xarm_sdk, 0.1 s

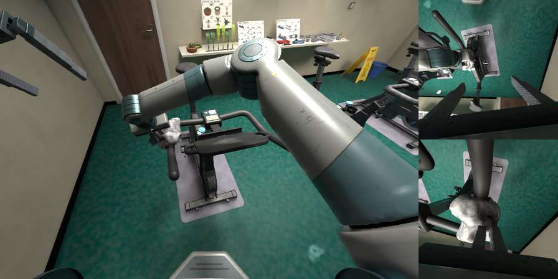R 616 220 1017, 46 2 -89, -28 95 -13, 11. L 508 398 1325, 45 -12 -88, -18 96 -22, 128. Base. Head 0 47. Camera 136 5 1510, 68 0 -73, 0 -100 0
right.set_servo_cartesian([615.9, 219.9, 1017.1, -171.6, 26.3, -159.6])
right.set_gripper_position(70)
left.set_servo_cartesian([508.1, 398.1, 1324.8, -165.9, 24.2, -163.5])
left.set_gripper_position(850)
base.move(0.0, 0.0, 0.0)
head.move(0.0, 47.0)

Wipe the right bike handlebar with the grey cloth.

right.set_servo_cartesian([567.6, 209.6, 1013.4, -169.8, 24.8, -159.6])
right.set_gripper_position(37)
left.set_servo_cartesian([507.9, 397.8, 1325.0, -165.9, 24.3, -163.5])
base.move(-0.1, 0.0, 0.0)
